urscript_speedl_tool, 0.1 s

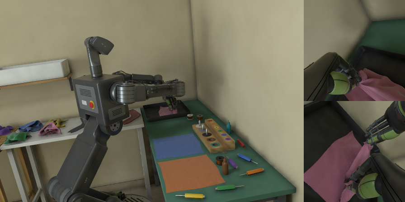R 69 613 1791, 16 99 0, -6 1 100, 0, tips 14 39 124, 21 50 125, 5 51 127, -13 46 122, -28 49 109. L 59 588 1941, 2 100 3, -43 4 -90, 0, tips 12 -45 124, 22 -49 125, 3 -51 127, -13 -47 122, -28 -48 110. Base. Camera 663, -4 29 96, 99 12 0

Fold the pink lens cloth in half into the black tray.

speedl(in_tool([0.073, 0.000, 0.001, 0.00, 0.06, -0.17]), a=5) # right
rq_move(255) # right
set_thumb([0.000, 0.000, 0.000]) # right
set_index([0.000, 0.000, 0.000]) # right
set_middle([0.000, 0.000, 0.000]) # right
set_ring([0.000, 0.000, 0.000]) # right
set_little([0.000, 0.000, 0.000]) # right
speedl(in_tool([-0.059, 0.025, 0.031, -0.05, 0.06, -0.10]), a=5) # left
rq_move(255) # left
set_thumb([0.000, 0.000, 0.000]) # left
set_index([0.000, 0.000, 0.000]) # left
set_middle([0.000, 0.000, 0.000]) # left
set_ring([0.000, 0.000, 0.000]) # left
set_little([0.000, 0.000, 0.000]) # left
set_base([0.000, 0.000, 0.00])
